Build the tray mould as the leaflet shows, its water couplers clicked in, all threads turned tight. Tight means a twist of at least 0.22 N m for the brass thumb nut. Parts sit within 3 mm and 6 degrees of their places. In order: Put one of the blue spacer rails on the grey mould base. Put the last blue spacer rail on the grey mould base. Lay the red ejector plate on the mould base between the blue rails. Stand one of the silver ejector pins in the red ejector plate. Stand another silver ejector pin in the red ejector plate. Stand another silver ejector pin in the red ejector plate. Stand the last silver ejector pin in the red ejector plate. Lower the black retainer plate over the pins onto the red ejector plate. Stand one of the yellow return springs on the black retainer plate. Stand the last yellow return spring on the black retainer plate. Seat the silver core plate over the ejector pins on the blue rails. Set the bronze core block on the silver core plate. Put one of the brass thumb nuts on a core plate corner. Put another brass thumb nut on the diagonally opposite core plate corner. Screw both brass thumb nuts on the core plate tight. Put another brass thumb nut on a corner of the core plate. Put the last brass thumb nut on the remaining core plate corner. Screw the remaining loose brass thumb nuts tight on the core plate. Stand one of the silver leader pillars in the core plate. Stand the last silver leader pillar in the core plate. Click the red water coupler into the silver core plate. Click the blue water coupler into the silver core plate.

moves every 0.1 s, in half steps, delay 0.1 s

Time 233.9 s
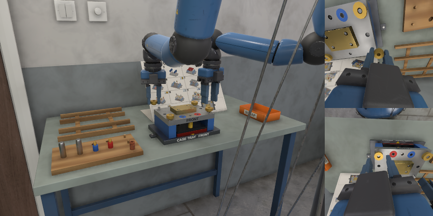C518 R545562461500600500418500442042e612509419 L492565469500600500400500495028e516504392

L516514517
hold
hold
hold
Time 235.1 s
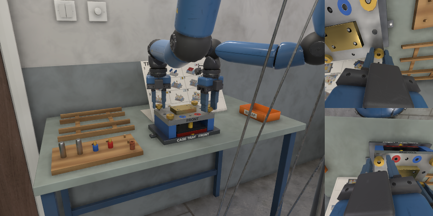C518 R545571462500600500418500442032e612509419 L495571470500600500400500495028e516503394

hold
hold
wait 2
R500500500500544500500 L499502502500548500500
R500500500500590500500 L499502502500594500500
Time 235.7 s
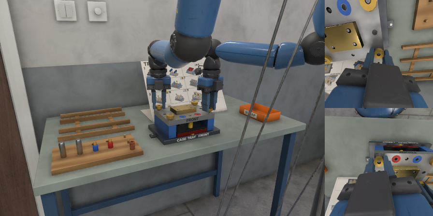C518 R545571462500600500418500442028e612509418 L495571470500600500400500495028e516503394

R500500500500606500500 L499502502500608500500
R500500500500606500500 L499502502500610500500
R500500500500606500500 L499502502502612501500
R500500500500608500500 L497502501502612501500
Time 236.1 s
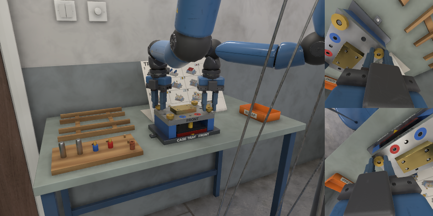C518 R545571462500600500401500512028e612509419 L495571470501600500424500565028e516503394

R500500500500608500500 L497502501500610500500
R500500500500608500500 L496502503502610501500
R500500500500608500500 L496502503502612501500
R500500500500608500500 L498502504502612501500
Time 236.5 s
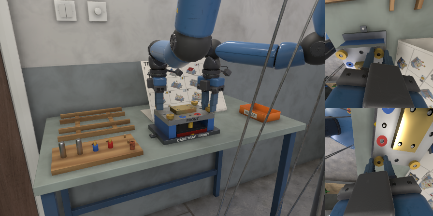C518 R545571462500600500441500581028e612509419 L495571470501600500496500600028e516503394

R500500500500606500500 L498502504502610501500
R500500500500606500500 L498502504502610501500
R500500500500608500500 L498502504502612501500
R500500500500608500500 L497502505502612501500
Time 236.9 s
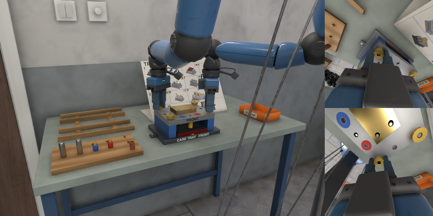C518 R545571462500600500518500598028e612509419 L495571470500600499571500570028e516503394

R500500500500608500500 L497502505502610501500
R500500500500608500500 L497502505502612501500
R500500500500606500500 L497502505502612501500
R500500500500606500500 L500502504502610501500
